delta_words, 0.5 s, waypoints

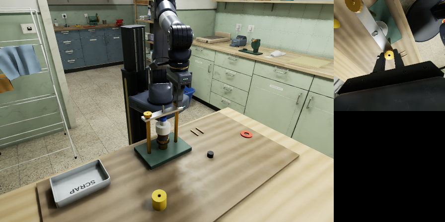R 41 327 665, 0 100 0, -34 0 94, 25. Base. Camera 1360, 0 48 88, 100 -1 0

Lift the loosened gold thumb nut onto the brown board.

R right 2 up 27 cw 5 close 8 B500500500
